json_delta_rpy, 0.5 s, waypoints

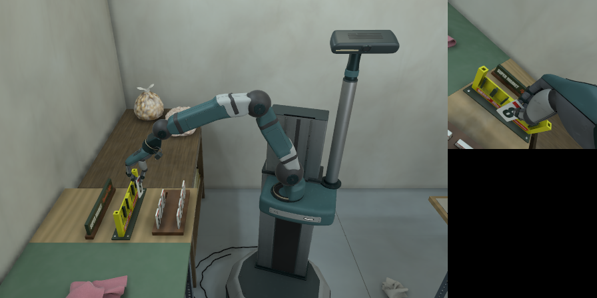R 312 -551 1020, 5 2 -100, 32 -95 0, 2, tips 15 38 123, 21 55 124, 5 54 124. Base. Camera 1218 105 1803, -81 -27 -52, -31 95 -1

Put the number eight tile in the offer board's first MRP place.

{"arm": {"position": {"x": 0.2, "y": 0.2, "z": 0.0}, "rotation": {"roll": -0.1, "pitch": 0.0, "yaw": 0.0}, "grip": 0.01, "thumb": {"thumb_x": -0.6, "thumb_y": 8.3, "thumb_z": -2.6}, "index": {"index_x": -0.3, "index_y": -4.6, "index_z": -1.7}, "middle": {"middle_x": 0.1, "middle_y": -3.8, "middle_z": -1.9}}, "base": {"forward": 57.0, "left": 0.0, "turn_left": 0.0}}
